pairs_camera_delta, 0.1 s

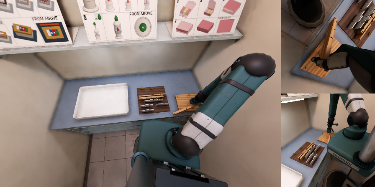R 515 82 873, 76 17 63, -65 16 74, 0, tips 62 32 116, 17 26 103, 4 56 125. Base. Camera 964, 0 -48 -88

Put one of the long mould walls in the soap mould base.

position x=-17 y=-8 z=-20 rotation rx=+0.5 ry=-0.3 rz=-0.1 thumb thumb_x=+2 thumb_y=+0 thumb_z=-1 index index_x=+1 index_y=+0 index_z=+0 middle middle_x=+0 middle_y=+0 middle_z=+0 | base forward=+0 left=+0 turn_left=+0.0
